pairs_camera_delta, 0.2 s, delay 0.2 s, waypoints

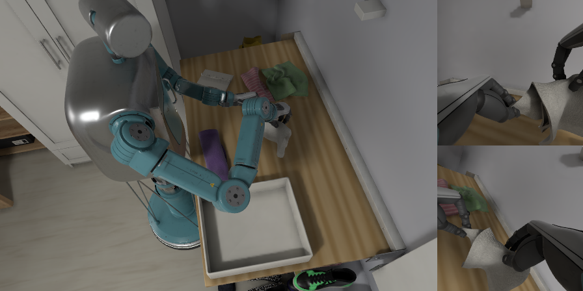R 221 -82 1102, 15 51 85, 82 -55 19, 7, tips 12 38 123, 22 59 124, 5 61 125. L 178 -132 1212, 67 70 24, -69 71 -12, 0, tips 16 -37 125, 23 -51 126, 5 -49 125. Base. Camera 1915, -11 -54 -84

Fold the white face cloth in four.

R: position x=-1 y=+0 z=+1 rotation rx=+0.0 ry=+0.0 rz=+0.0 grip=-7 thumb thumb_x=+5 thumb_y=+14 thumb_z=-5 index index_x=-1 index_y=-8 index_z=-3 middle middle_x=+0 middle_y=-6 middle_z=-2 | L: position x=-4 y=-15 z=-7 rotation rx=+2.3 ry=+1.0 rz=+3.3 thumb thumb_x=+2 thumb_y=-28 thumb_z=-12 index index_x=-4 index_y=+18 index_z=-8 middle middle_x=+0 middle_y=+7 middle_z=-4 | base forward=-1 left=+0 turn_left=+0.0
